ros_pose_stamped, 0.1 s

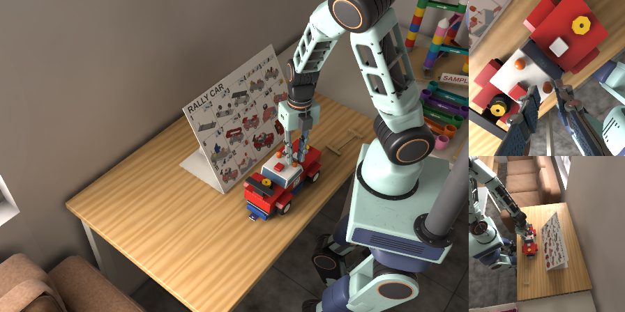R 271 -104 154, -5 8 -100, -80 -60 0, 25. Base. Camera 192 845 1138, 18 -66 -73, -96 -28 1
pose: {position: {x: 0.2711, y: -0.1038, z: 0.1543}, orientation: {x: -0.893, y: 0.448, z: 0.042, w: 0.022}}
gripper: {position: 0.0248}
base: {forward: 0.0000, left: 0.0000, turn_left: 0.000}

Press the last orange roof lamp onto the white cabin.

pose: {position: {x: 0.2711, y: -0.1038, z: 0.1893}, orientation: {x: -0.894, y: 0.448, z: 0.021, w: 0.012}}
gripper: {position: 0.0648}
base: {forward: -0.0001, left: 0.0000, turn_left: 0.000}
